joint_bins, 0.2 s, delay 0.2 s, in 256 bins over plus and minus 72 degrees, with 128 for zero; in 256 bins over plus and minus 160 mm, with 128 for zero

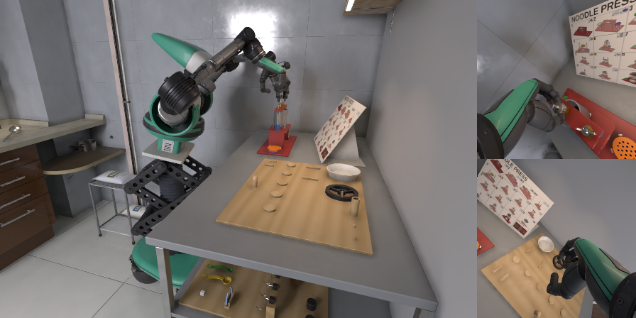R joints 151 66 -95 114 -86 90 -132, 470 -235 327, 6 0 -100, 100 1 6, 17, tips 17 24 106, 17 70 108, 6 43 74, -10 40 66, -21 39 59. L joints 154 33 -118 100 94 -96 102, 538 170 255, 0 0 -100, -66 -75 0, 21, tips 15 -29 124, 23 -65 125, 6 -64 124, -9 -40 58, -21 -40 53. Torso joints 163. Base. Camera 387 -1264 447, -5 94 -35, 100 5 0

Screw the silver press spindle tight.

128 128 128 128 128 128 128 46 128 128 128 128 128 128 128 128 128 128 128 128 128 128 128 120 141 137 129 135 145 80 15 128 128 128 128 128 128 128 128 128 128 128 128 128 127 127 128 128 128 128
